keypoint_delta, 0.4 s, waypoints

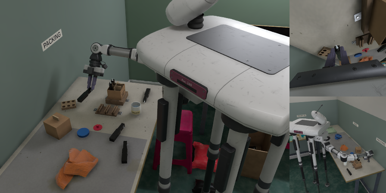R -325 835 1290, -21 85 -49, 91 -1 -41, 16. Base. Camera 915, -1 57 82, 100 2 0

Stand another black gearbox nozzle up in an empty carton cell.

R520456479511522560472523560 B500500500
